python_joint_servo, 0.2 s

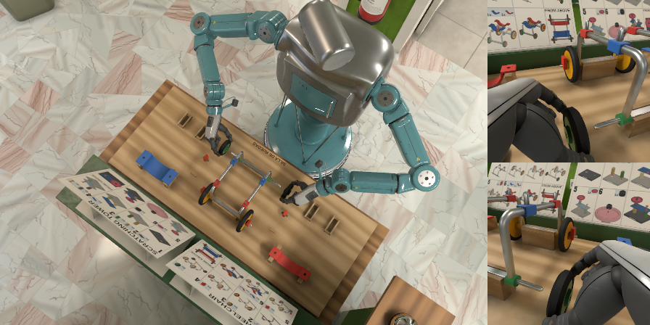R joints 33 63 -41 126 40 -36 70, 496 -172 58, 11 62 -77, 99 0 14, 43, tips 16 7 124, 15 86 126, 6 45 63. L joints 66 63 -76 123 41 -35 88, 497 135 58, 0 -65 -76, -100 0 0, 42, tips 15 -8 124, 16 -86 126, 6 -45 63. Torso joints 211. Base. Camera 989 269 1808, -26 -18 -95, -59 81 1
right.servo_j([0.583, 1.097, -0.709, 2.194, 0.705, -0.636, 1.227])
right.gripper.move(0.043)
right.move_thumb(0.016, 0.007, 0.124)
right.move_index(0.015, 0.086, 0.126)
right.move_middle(0.006, 0.045, 0.063)
left.servo_j([1.159, 1.106, -1.323, 2.154, 0.717, -0.610, 1.539])
left.gripper.move(0.042)
left.move_thumb(0.015, -0.008, 0.124)
left.move_index(0.016, -0.086, 0.126)
left.move_middle(0.006, -0.045, 0.063)
torso.move(0.211)
base.move(0.000, 0.000, 0.000)

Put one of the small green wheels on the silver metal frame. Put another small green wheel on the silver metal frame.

right.servo_j([0.587, 1.069, -0.710, 2.204, 0.669, -0.672, 1.238])
right.gripper.move(0.027)
right.move_thumb(0.017, 0.032, 0.121)
right.move_index(0.017, 0.061, 0.123)
left.servo_j([1.176, 1.085, -1.344, 2.166, 0.665, -0.642, 1.594])
left.gripper.move(0.027)
left.move_thumb(0.018, -0.033, 0.121)
left.move_index(0.017, -0.061, 0.123)
left.move_middle(0.007, -0.045, 0.063)
torso.move(0.210)
